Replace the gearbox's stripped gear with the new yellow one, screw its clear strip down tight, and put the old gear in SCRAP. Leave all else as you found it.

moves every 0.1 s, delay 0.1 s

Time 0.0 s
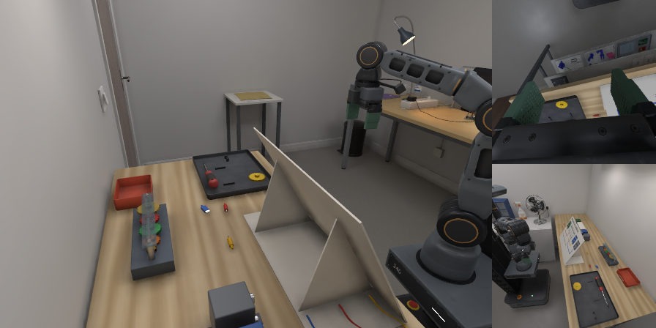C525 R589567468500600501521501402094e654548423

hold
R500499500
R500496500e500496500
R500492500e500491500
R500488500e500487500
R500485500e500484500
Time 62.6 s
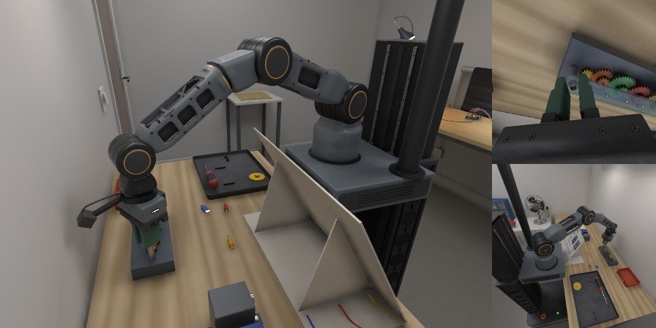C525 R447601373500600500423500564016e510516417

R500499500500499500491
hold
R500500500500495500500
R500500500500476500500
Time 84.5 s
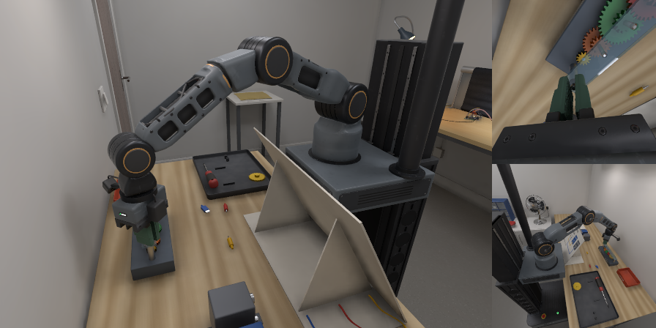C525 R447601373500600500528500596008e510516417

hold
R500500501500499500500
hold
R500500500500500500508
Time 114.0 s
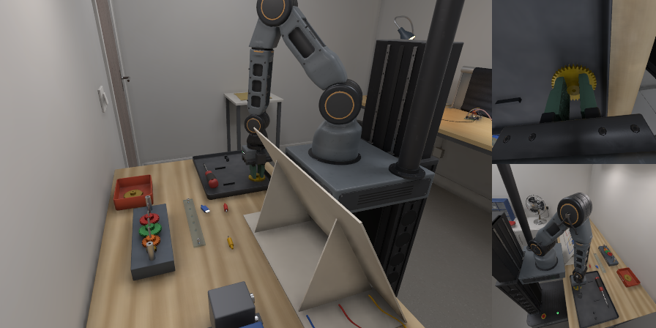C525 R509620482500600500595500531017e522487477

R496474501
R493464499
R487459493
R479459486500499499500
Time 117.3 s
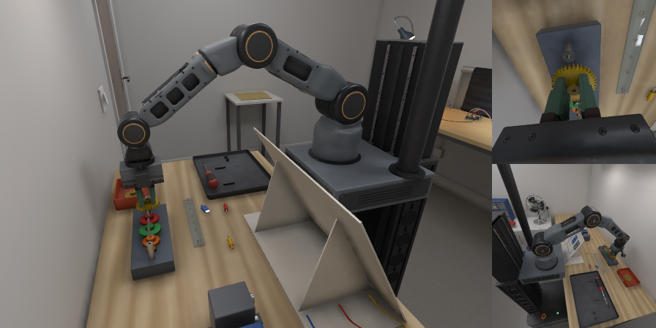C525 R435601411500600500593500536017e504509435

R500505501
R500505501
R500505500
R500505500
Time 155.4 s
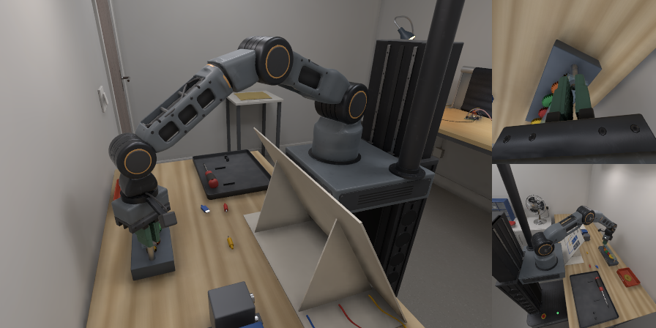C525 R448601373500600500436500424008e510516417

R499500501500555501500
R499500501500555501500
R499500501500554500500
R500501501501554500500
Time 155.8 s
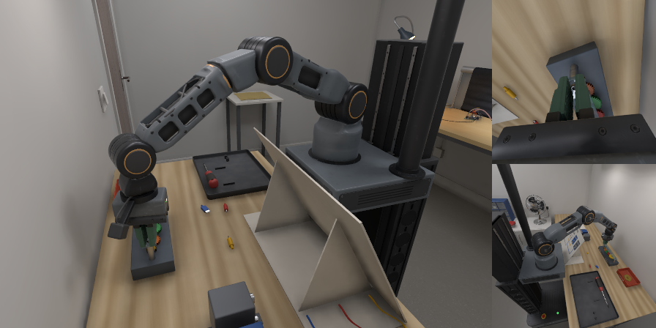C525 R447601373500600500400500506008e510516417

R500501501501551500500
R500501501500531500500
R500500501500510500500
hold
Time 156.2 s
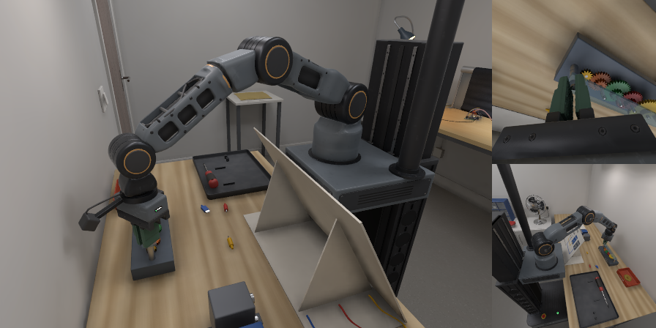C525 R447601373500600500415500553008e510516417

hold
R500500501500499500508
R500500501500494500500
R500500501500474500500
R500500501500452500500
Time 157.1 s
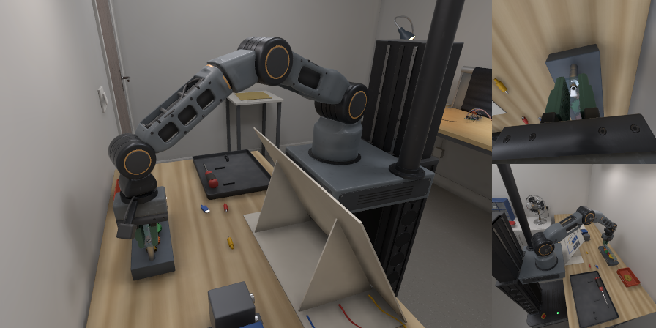C525 R447601373500600500408500462016e510516417

R500500500499442499500
R500499500500442500500
R500500500500441500500
R500500500500441500500
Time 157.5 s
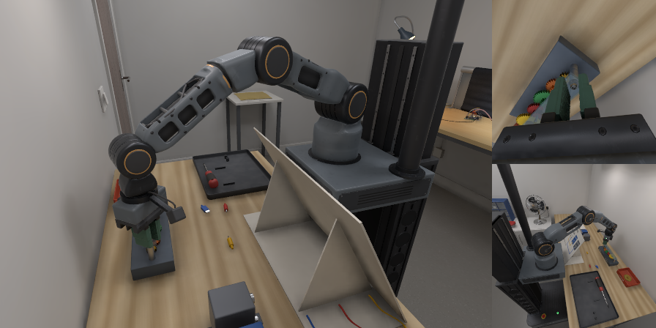C525 R447601373500600500482500402016e510516417

R500500500500441500500
R500500500500441500500
R500500500500441499500
R500500500500441499500
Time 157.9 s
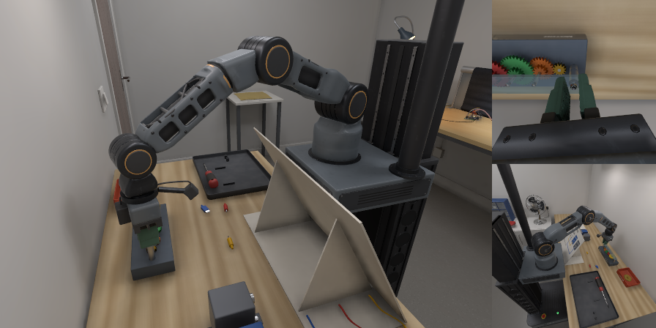C525 R447601373500600500557500418016e510516417

R500500501499441500500
R500500501499442500500
R500499500500441500500
R500500500500441500500
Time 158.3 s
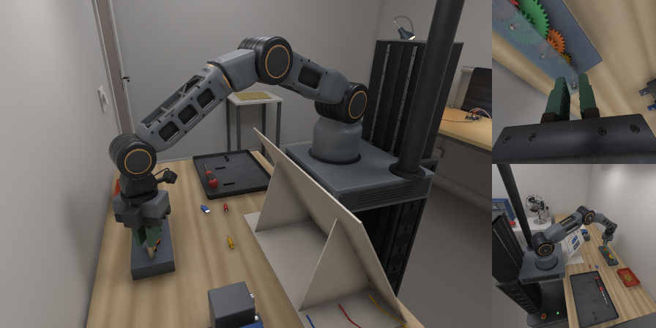C525 R447601373500600500600500494016e510516417

R500500500500442500500
R500500500500442500500
R500500500499441500500
R500500500499441499500
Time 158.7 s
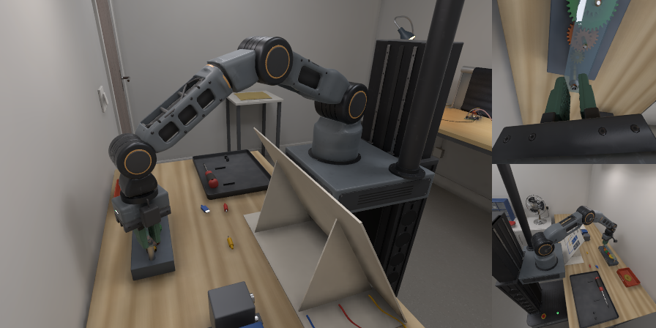C525 R447601373500600500567500574016e510516417

R500500500500441500500
R500500500500446500500
R500499500500466500500
hold
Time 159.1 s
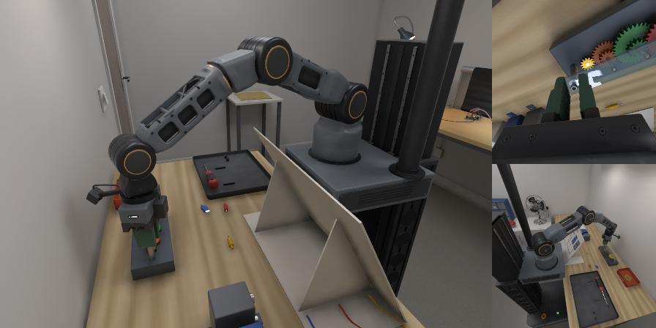C525 R447601373500600500491500600016e510516417

R500500500
hold
R500500500500500500491
hold
R500500500500505500500
R500500500500526500500
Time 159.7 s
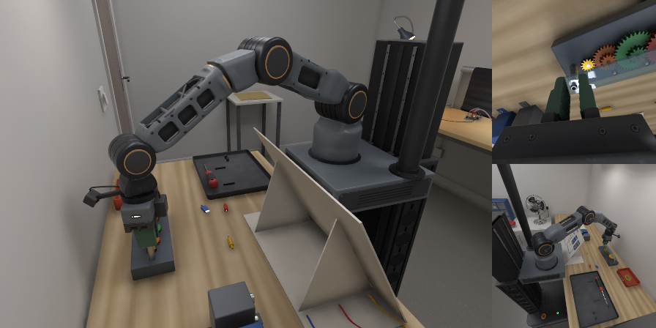C525 R447601373500600500488500599014e510516417

R500500500500548500500
R500500500500557500497
R500500500500558500500
R500500500500558500500
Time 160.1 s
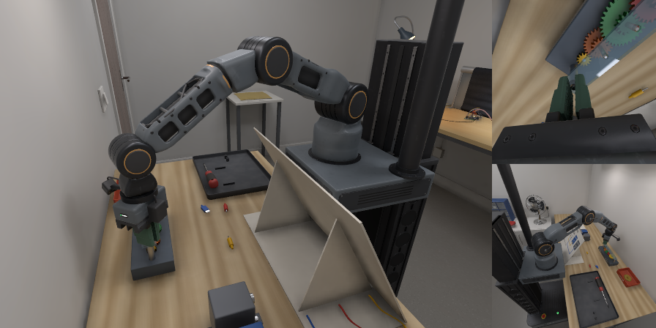C525 R447601373500600500546500589008e510516417

R500500500501559500500
R500500500501558500500
R500500500500558500500
R500500500500559500500
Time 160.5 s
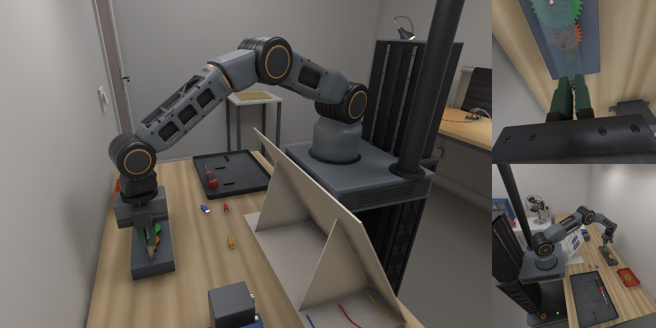C525 R447601373500600500598500520008e510516417

R500500500501559500500
R500500500501558500500
R499500500500559500500
R499500500500559500500
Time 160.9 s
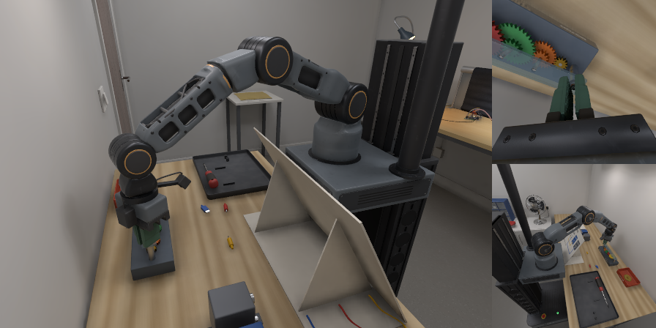C525 R447601373500600500577500436008e510516417

R499500500500559500500
R499500500501558500500
R499500500501559500500
R499500500500558501500
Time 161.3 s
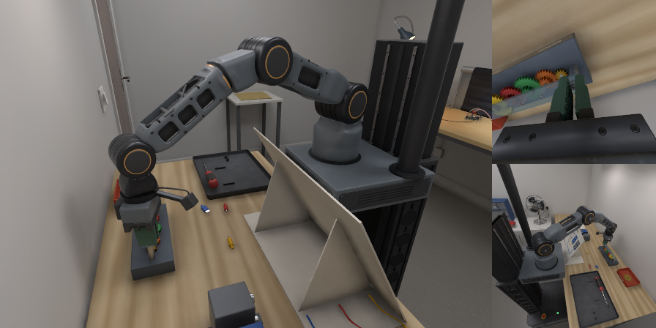C525 R447601373500600500497500400008e510516417

R499500500500558501500
R499500500501559500500
R500500500501560500500
R500500500500559501500
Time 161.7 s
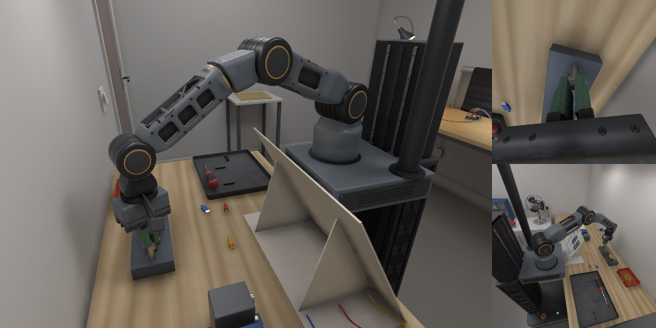C525 R447601373501600500421501439008e510516417

R500500500500558501500
R500500500500559500500
R500500501500554500500
R500500501501533500500
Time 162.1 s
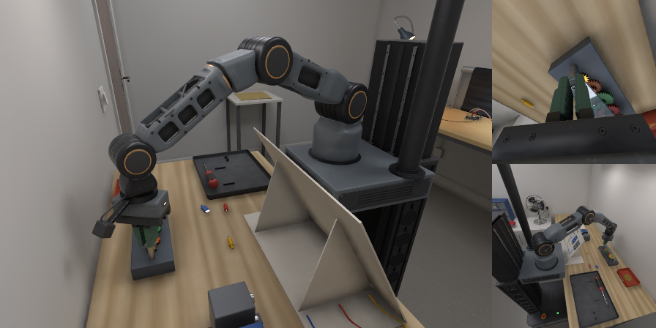C525 R447601373500600500406500534008e510516417

R500500501501512500500
hold
hold
R500500500500499500508
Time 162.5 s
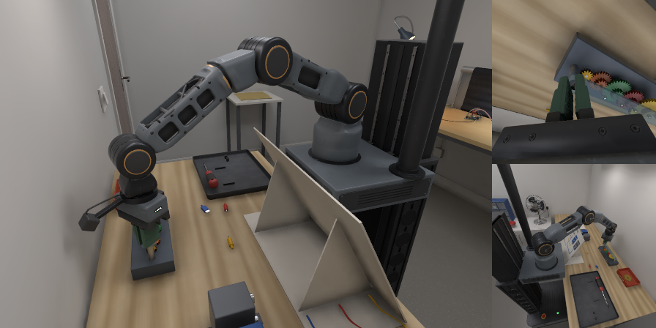C525 R447601373500600500415500553008e510516417

R500500500500495500500
R500500500500475500500
R500500500500455500500
R500500500499446500500
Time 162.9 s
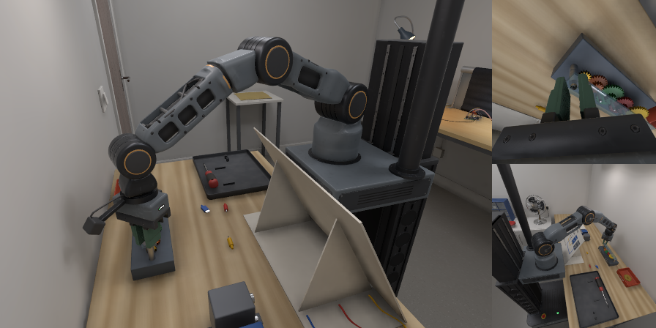C525 R447601373500600500404500528016e510516417

R500500500499445499500
R500500501500444500500
R500500500500445500500
R500499500500445500500
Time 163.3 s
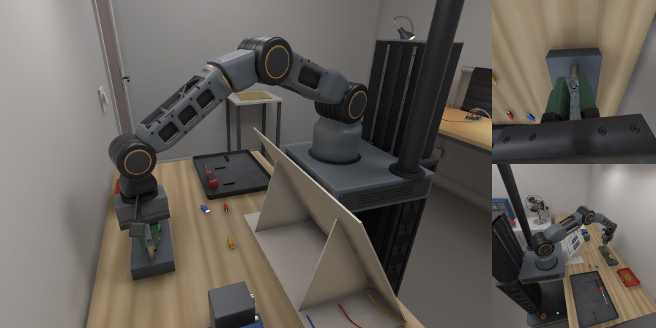C525 R447601373500600500415500448016e510516417

R500500500500444500500
R500500500499445500500
R500500500500448499500
R499500500500468500500
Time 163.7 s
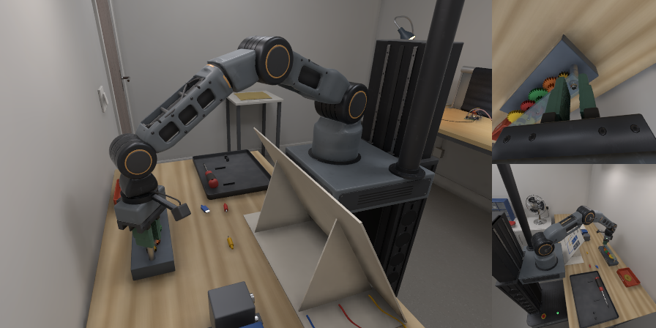C525 R447601373500600500482500402016e510516417

R500500500500488500500
hold
hold
R500500500500501500484
R500500500500505500500
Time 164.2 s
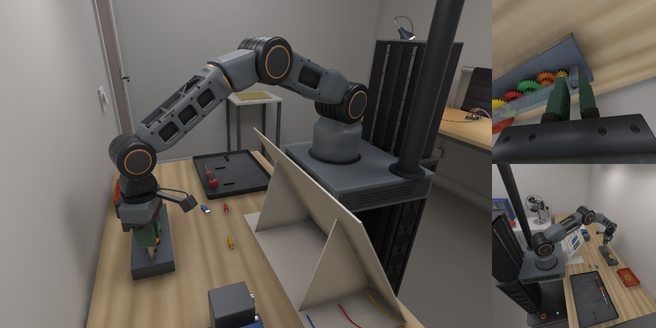C525 R447601373500600500501500400016e510516417

R500500500500523500500
R500500500500543500500
R500500500500551500500
R500500500500552500500
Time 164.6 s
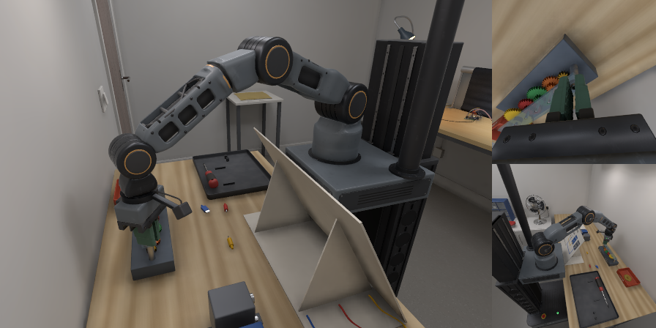C525 R447601373500600500467500405008e510516417

R500500500500552500500
R500500500501552500500
R500500500501553500500
R500500500500549500500
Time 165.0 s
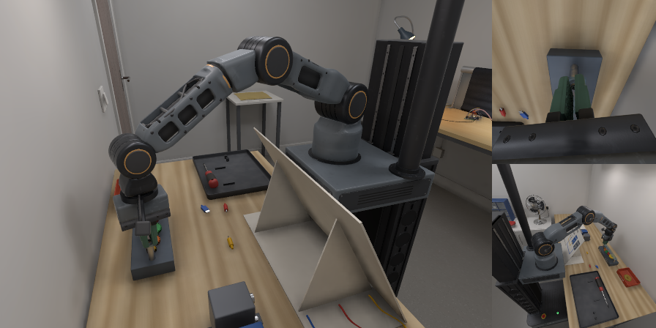C525 R447601373500600500410500457007e510516417

R500500500500530500500
hold
hold
R500500500500500500500
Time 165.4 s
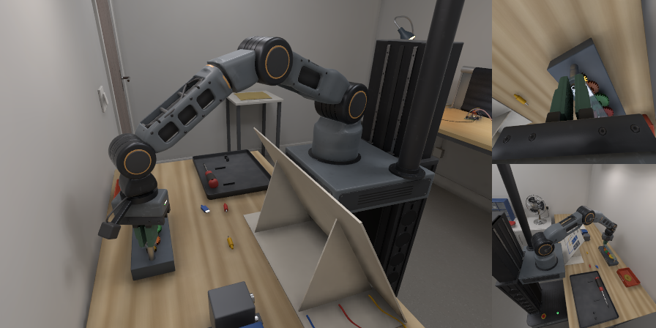C525 R447601373500600500400500503007e510516417

hold
R500500500500500500529
hold
hold
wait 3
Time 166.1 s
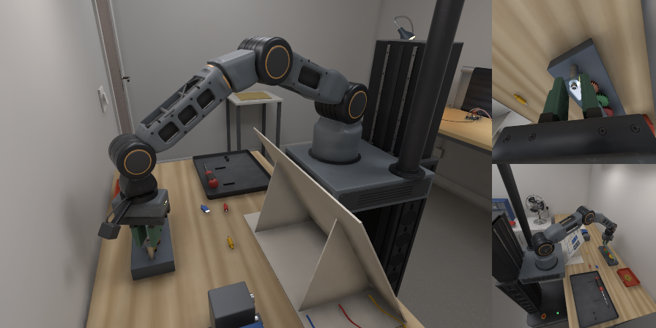C525 R447601373500600500400500503024e510516417

hold
hold
R500499500
R499494500
R499488501500497500500
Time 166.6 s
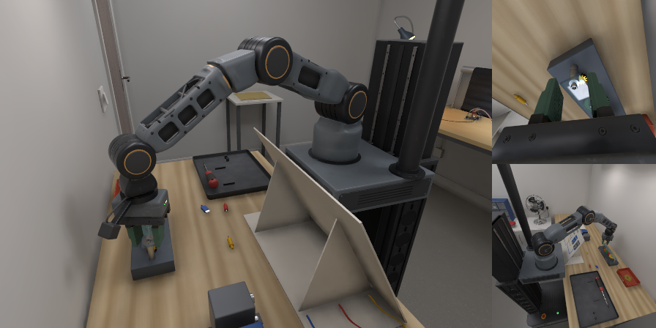C525 R447601373500600500400500503036e510516417

R498486507500482500500
R497489512500466500500
R495493516499456500500
R494498518500451500500
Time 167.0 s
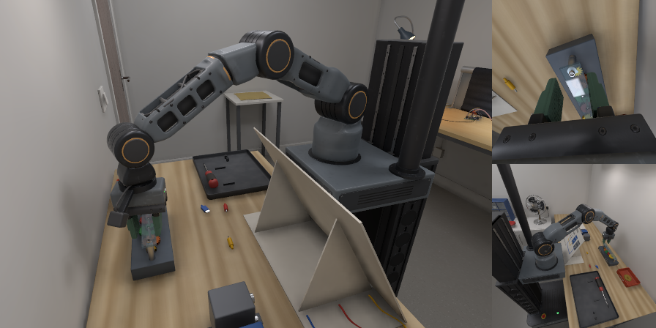C525 R447596376500600500403500476036e511512419

R494500518500448500500
R494500518500448499500
R494500519500447499500
R495500518500448500500
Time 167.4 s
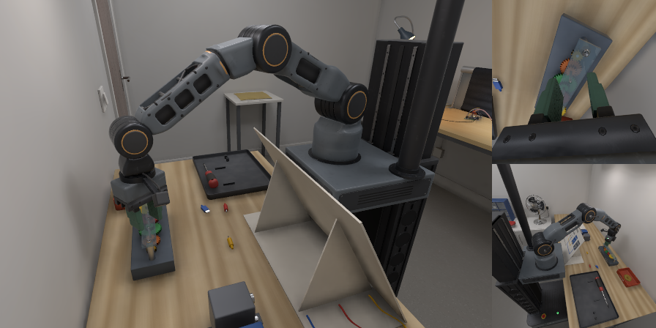C525 R444595384500600500447500415036e509510423

R494500518500448500500
R494500518500448500500
R494500518499447500500
R494499518499447500500
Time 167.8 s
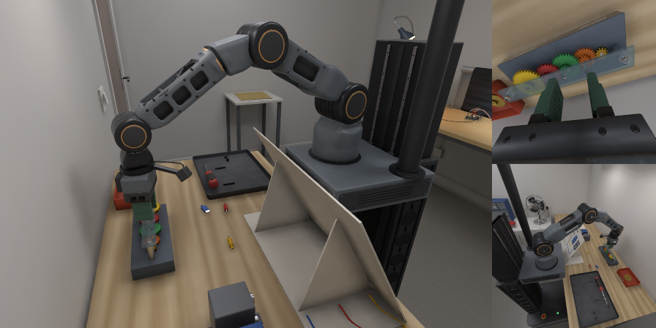C525 R441596392500600500523500403036e508509426

R495500518500448500500
R494500519500447500500
R494500518500447500500
R494500518500448500500
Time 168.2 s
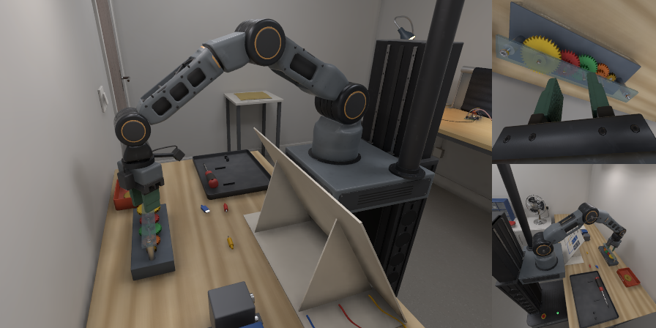C525 R439595400500600500586500449036e507507430

R494500518500448500500
R494500518500448500500
R495500518500448500500
R495500519500447500500
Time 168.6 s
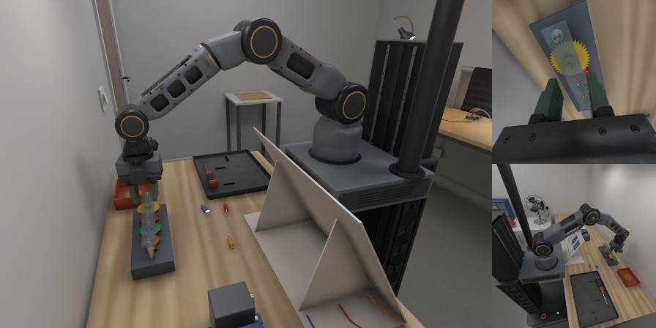C525 R436596409500600500593500536036e506507435

R494499518499448500500
R494500518499448500500
R495500516500452500500
R496500515500457500500
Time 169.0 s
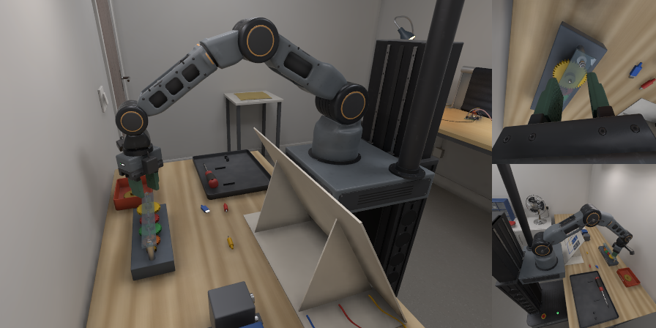C525 R434595416500600499548500588036e505507438

R496500511500469500500
R498500507500481500500
R499500503500491500500
hold
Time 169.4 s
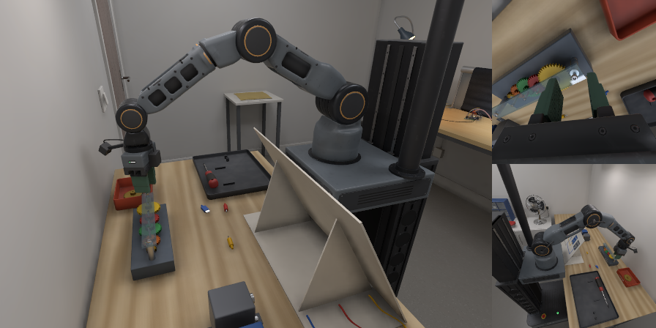C525 R432595421500600500501500600036e504507440

hold
R500505499500500500480
R500510499
R500512500
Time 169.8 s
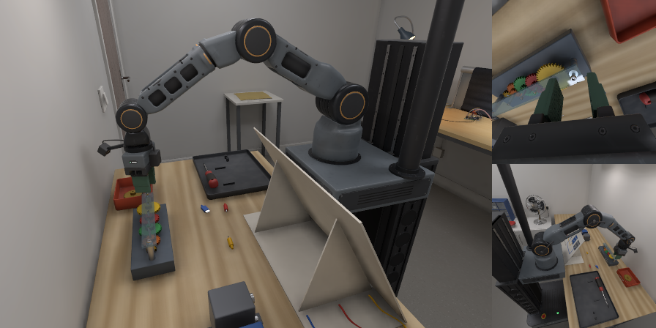C525 R432596421500600500499500600036e504507440

R500511500
R500507500
R500502500
hold
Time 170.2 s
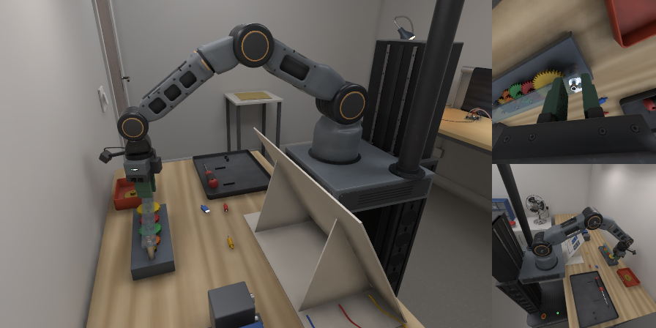C525 R432601421500600500499500600018e502509440

hold
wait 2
R500500500500500501484
R500500500500505501500
R500500500500525500500
